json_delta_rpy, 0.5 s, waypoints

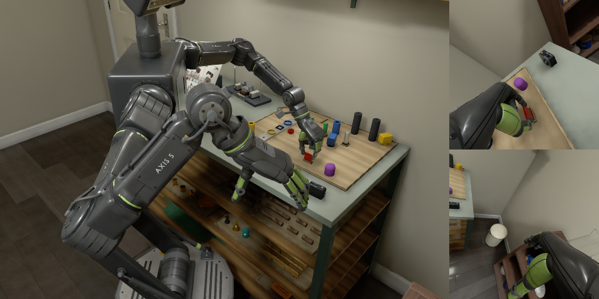R 316 -463 358, 0 0 -100, 100 0 0, 96, tips 15 -12 123, 21 106 124, 4 106 125, -13 107 122, -28 104 102. L 537 141 46, -1 0 -100, -71 71 1, 15, tips 15 -26 125, 15 -68 126, 6 -43 74, -10 -41 66, -21 -39 60. Base. Camera 248 -975 801, -2 84 -55, 100 2 -1

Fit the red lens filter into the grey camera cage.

{"right": {"position": {"x": -0.1, "y": -0.1, "z": 0.0}}, "left": {"position": {"x": -0.4, "y": 2.3, "z": 13.3}, "rotation": {"roll": 0.0, "pitch": -0.1, "yaw": 0.0}, "grip": 0.00, "thumb": {"thumb_x": 4.0, "thumb_y": -38.2, "thumb_z": -17.6}, "index": {"index_x": 6.1, "index_y": 38.1, "index_z": -18.8}, "middle": {"middle_x": 0.1, "middle_y": -0.1, "middle_z": -4.6}, "ring": {"ring_x": 0.0, "ring_y": 0.0, "ring_z": -4.9}, "little": {"little_x": 0.0, "little_y": 0.0, "little_z": -3.4}}}
